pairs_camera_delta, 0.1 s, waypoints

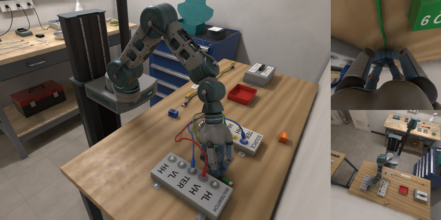R 175 199 692, 10 99 8, 83 -4 -56, 1, tips 0 -11 158, 11 0 158, 0 9 159, -9 0 159. Base. Camera 583, 2 -81 -58

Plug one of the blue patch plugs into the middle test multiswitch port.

position x=+0 y=+2 z=+1 rotation rx=+0.8 ry=-0.5 rz=-0.2 grip=-1 thumb thumb_x=+0 thumb_y=+39 thumb_z=-33 index index_x=-51 index_y=+0 index_z=-55 middle middle_x=+0 middle_y=-52 middle_z=-59 ring ring_x=+52 ring_y=+0 ring_z=-60 | base forward=+0 left=+0 turn_left=+0.0
